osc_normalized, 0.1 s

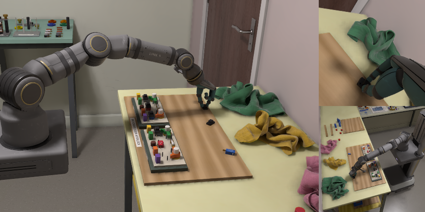R 690 187 29, 0 0 -100, 100 6 0, 2, tips 13 28 104, 13 47 105, 5 37 54. Base. Camera 169 -1134 676, 23 88 -43, 97 -23 4

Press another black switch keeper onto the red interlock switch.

[-0.013, -0.016, 0.074, 0.000, 0.000, 0.000, 1.00, 0.000, 0.000, 0.000, 0.000, 0.000, 0.000, 0.000, 0.000, 0.000, 0.000, 0.000, 0.000]
